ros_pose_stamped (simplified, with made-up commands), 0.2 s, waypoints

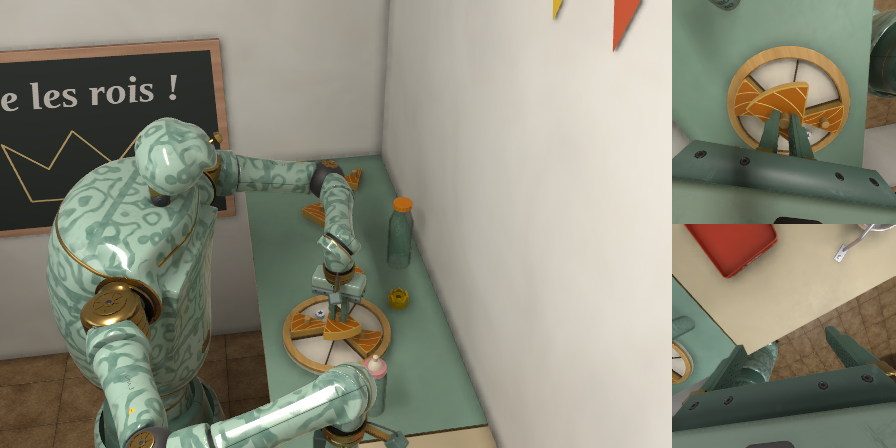R 523 -410 251, 0 0 -100, 0 -100 0, 110. L 447 89 112, 1 1 -100, -98 18 -1, 14. Base. Camera 602 -1085 1293, -11 78 -61, 99 14 1
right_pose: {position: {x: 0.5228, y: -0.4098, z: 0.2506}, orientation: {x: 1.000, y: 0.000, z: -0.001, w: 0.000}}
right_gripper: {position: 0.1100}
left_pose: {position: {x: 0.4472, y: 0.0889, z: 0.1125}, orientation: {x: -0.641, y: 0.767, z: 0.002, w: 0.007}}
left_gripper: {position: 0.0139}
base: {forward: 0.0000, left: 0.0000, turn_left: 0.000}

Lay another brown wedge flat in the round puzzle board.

right_pose: {position: {x: 0.5226, y: -0.4097, z: 0.2507}, orientation: {x: 1.000, y: 0.000, z: 0.000, w: 0.000}}
left_pose: {position: {x: 0.4592, y: 0.0652, z: 0.1099}, orientation: {x: -0.618, y: 0.787, z: -0.001, w: 0.005}}
left_gripper: {position: 0.0000}
